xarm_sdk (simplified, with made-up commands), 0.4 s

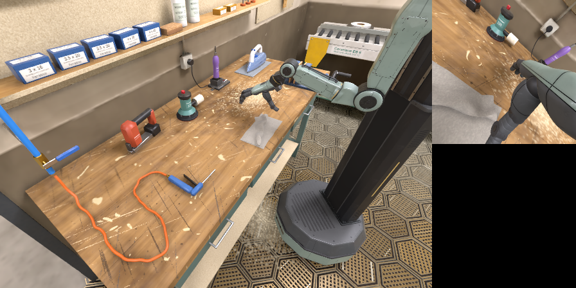R 450 -271 958, -2 2 -100, 78 -62 -3, 115, tips 19 -43 126, 27 155 126, 5 156 127, -17 156 122. Camera 812 665 1593, -10 -73 -67, -99 16 -3
arm.set_servo_cartesian([449.8, -271.3, 958.0, -178.3, -0.1, 51.3])
arm.set_gripper_position(850)
arm.move_thumb(19.0, -43.2, 126.0)
arm.move_index(27.4, 155.1, 126.0)
arm.move_middle(5.4, 155.9, 126.7)
arm.move_ring(-16.6, 155.9, 122.4)

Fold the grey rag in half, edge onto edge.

arm.set_servo_cartesian([456.5, -261.4, 954.8, -178.9, 0.1, 64.5])
arm.move_thumb(18.9, -44.3, 125.6)
arm.move_index(27.5, 155.3, 125.9)
arm.move_middle(5.5, 156.2, 126.6)
arm.move_ring(-16.6, 155.7, 122.2)
